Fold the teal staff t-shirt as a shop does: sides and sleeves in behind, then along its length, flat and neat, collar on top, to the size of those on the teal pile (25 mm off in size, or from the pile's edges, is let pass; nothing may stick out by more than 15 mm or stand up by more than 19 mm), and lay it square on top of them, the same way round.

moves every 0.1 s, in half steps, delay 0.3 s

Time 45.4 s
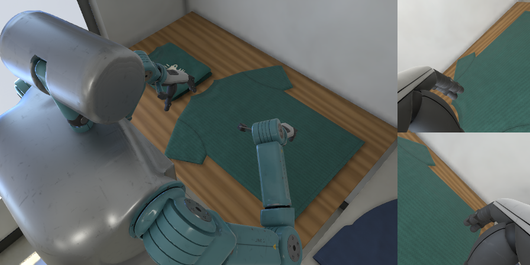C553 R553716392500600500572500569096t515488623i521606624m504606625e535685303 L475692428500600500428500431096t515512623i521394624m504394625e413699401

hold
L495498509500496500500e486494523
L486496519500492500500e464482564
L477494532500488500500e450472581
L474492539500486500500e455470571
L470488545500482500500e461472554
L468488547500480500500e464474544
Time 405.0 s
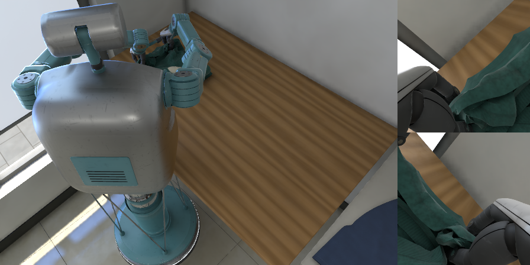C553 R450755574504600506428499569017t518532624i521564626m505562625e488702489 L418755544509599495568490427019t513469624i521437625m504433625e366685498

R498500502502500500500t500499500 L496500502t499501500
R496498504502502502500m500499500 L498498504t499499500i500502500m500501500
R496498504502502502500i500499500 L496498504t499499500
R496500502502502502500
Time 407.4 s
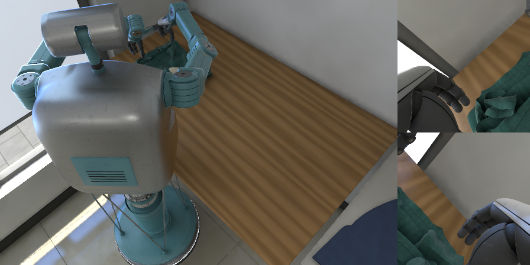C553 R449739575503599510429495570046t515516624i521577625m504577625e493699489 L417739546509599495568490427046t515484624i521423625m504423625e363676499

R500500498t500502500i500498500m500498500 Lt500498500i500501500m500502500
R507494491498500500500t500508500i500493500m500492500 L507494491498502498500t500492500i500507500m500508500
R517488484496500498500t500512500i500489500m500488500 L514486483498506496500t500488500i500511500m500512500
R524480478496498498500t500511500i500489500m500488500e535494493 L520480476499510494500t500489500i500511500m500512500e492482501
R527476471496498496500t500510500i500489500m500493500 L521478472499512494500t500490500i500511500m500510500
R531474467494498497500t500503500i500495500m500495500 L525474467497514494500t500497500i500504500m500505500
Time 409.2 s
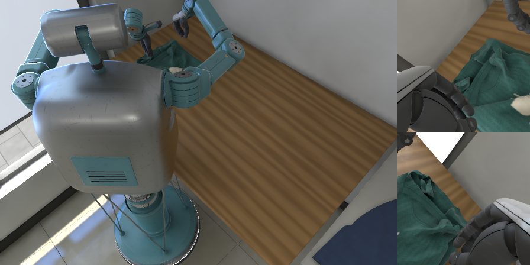C553 R474718549512599494425513565010t515535625i521560625m504560625e520693481 L438719519524596484534476409002t516460622i521443624m504443624e362666499

R529476471492498497500 L527476469499512494500
R526478475494498497500 L522480474497512494500
R520480478496498496500 L518482476497510494500
R515488487 L511488487
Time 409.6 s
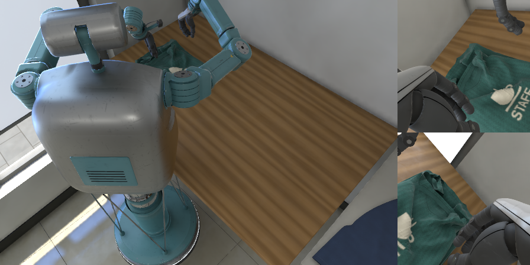C553 R481713542515598489425519563012t515534625i521560625m504560625e525690478 L444713511528594481523474406012t515466624i521440625m504440625e364664499

hold
hold
L500500500
hold
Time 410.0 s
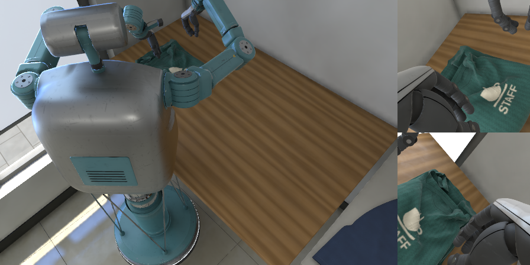C553 R484710539516598487424521562012t515533625i521560625m504560625e527689477 L447710508529593478519472406012t515466624i521440625m504440625e365664499

B502503500
B510511500
L498502502500502500500 B521522501
R494502505 B528530501
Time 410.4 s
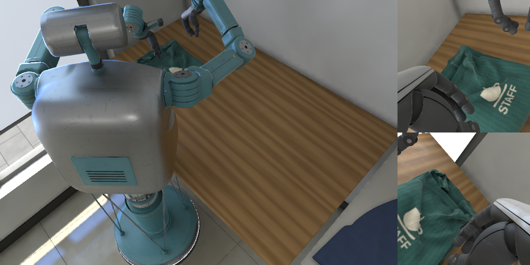C553 R483710539516598487424521562012t515533625i521560625m504560625e526689477 L447710508529593478519472406012t515466624i521440625m504440625e364664499

L495502507 B529531501
B522525501
B511512501
hold
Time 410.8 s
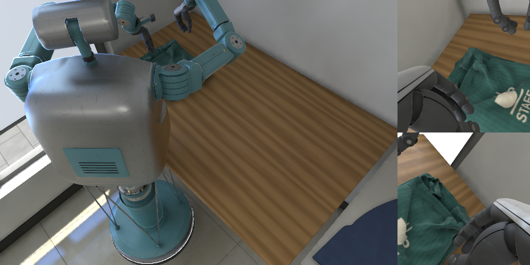C553 R472710551517598487424521562012t515533625i521560625m504560625e515689488 L435710520529593478518472406012t515466624i521440625m504440625e353664510

hold
hold
hold
hold
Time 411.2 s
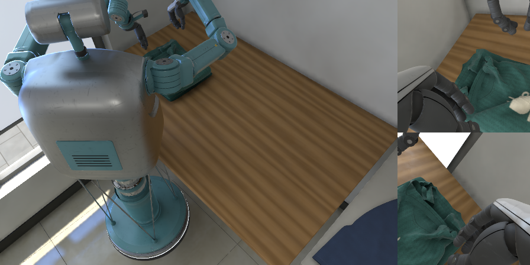C553 R470710553516598487424521562012t515533625i521560625m504560625e512689491 L433710522529593478518472406012t515466624i521440625m504440625e350664512

hold
R497510506500500502500 L499510506502496502500
R491520513502500502500 L493520513502494504500
R488530519502500504500 L492530517503492506500
